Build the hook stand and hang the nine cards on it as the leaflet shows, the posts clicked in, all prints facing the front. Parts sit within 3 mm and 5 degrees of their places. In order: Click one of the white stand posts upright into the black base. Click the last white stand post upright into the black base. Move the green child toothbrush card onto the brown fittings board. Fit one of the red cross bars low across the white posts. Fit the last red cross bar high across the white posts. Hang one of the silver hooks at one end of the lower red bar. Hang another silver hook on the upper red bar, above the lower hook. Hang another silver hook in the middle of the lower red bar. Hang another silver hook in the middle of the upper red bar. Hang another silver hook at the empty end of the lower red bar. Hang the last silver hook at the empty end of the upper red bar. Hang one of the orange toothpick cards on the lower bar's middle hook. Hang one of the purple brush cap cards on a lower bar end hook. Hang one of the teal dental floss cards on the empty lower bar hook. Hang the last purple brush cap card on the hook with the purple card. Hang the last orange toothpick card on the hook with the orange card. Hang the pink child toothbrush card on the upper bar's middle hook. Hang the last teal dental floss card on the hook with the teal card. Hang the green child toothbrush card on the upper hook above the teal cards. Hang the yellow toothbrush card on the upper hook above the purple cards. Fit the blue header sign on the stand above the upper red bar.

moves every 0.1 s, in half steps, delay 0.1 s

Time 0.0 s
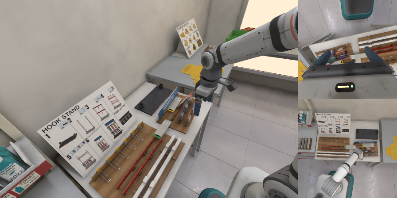C540 R550612367500600501431500427110e579507292

hold
R500496500
R500488500e500488500
R500478500e500476500
R500468500e499466503
R500458500e500460500
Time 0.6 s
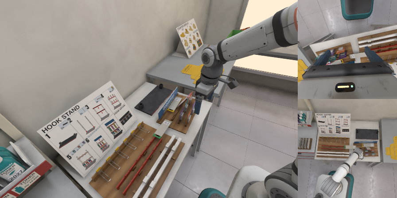C540 R550609367500600501431500427110e579505292

R500448500e502456496
R500448500e502456496
R500454500e502458499
R500458500e500458500
R500458500e500458500
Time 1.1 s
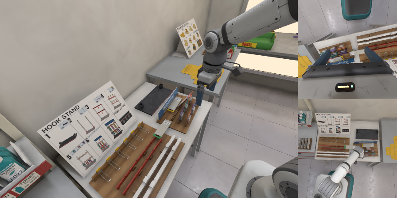C540 R550596367500600501431500427110e579493291

R500458500e500458500
R500458500e500458500
R500460500e500458500
R500460500e500458500
R500458500e500458500
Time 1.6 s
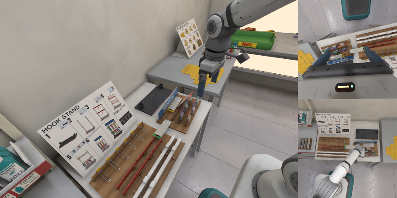C540 R550583367500600501431500427110e579480291

R500458500e500458500
R500458500e500458500
R500458500e500458500
R500460500e500458500
R500460500e500458500
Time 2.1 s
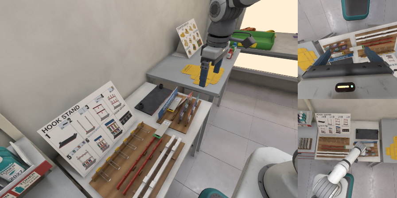C540 R550572367500600501431500427110e579468291

R500458500e500458500
R500458500e500458500
R502464499e499458503
R502476499e497464507
R500488500e499480506
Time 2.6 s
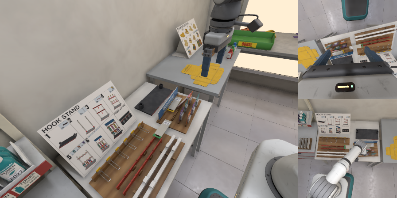C540 R550563367500600500431500427110e579459291

hold
R500498500
hold
hold
hold
B503500500
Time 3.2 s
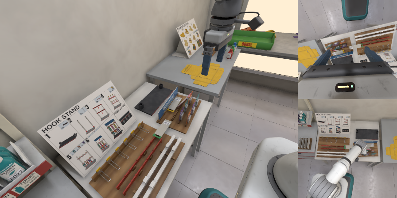C540 R550562367500600500431500427110e579457292

B512500500
B524500500
B532500500
B535500500
B533500500
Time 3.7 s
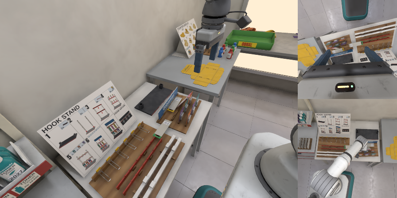C540 R543562373500600501431500427110e572457298

B526500500
B514500500
hold
hold
hold
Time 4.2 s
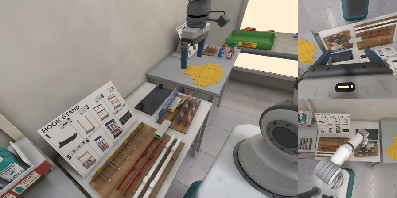C540 R536562380500600500431500427110e564457305

hold
hold
hold
R496506493497502499460
R489516483496506501460
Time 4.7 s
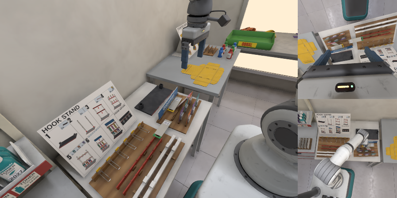C540 R536562380500600501431500427110e564457305

R479528468493512500460
R471540452489518498460
R462552439484524498460
R456560428482526498460
R454564425480528499460
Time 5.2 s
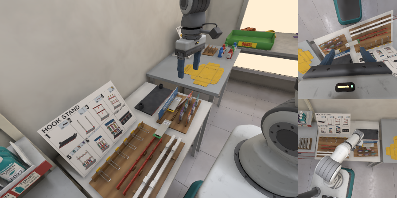C540 R530571370500600492422495437078e562457308

R452564426480528499462
R453564428481528500500
R453562428481528500500
R455562427480528499500
R454562430480528499500
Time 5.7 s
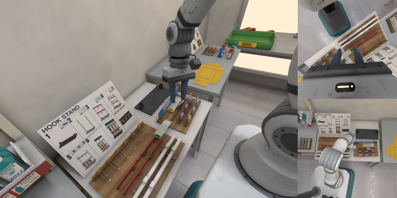C540 R516590348497596473408487464031e550461319

R454564430481528500500
R453562431481528500500
R454562432481528500500
R455562434481528500500
R455562434481528500500
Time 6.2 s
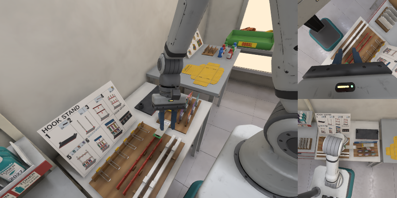C540 R505605331491591459402485489031e537468328

R455562434483528499500
R454564437483528499500
R455564438481526500500
R456562440481526500500
R456562440484528501500
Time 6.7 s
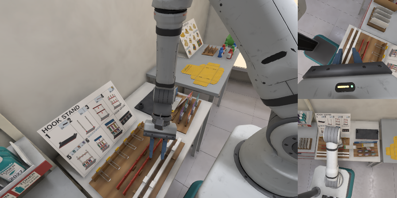C540 R493623313480583448402487516031e516483336

R455564441484528501500
R457566445481528500500
R459566448481528500500
R461566451484528501500
R467564457484526501500
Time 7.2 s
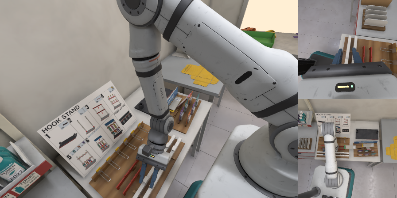C540 R481642296466573441411495545031e491510336

R474560467486522500500
R484544482491516501500
R491528494494510502500
R497512499
R498504501
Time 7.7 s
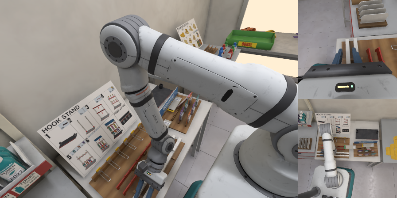C540 R476654290457567440418500558031e484524335

hold
hold
R502510499500500500496
R502522499500500500492
R501530497
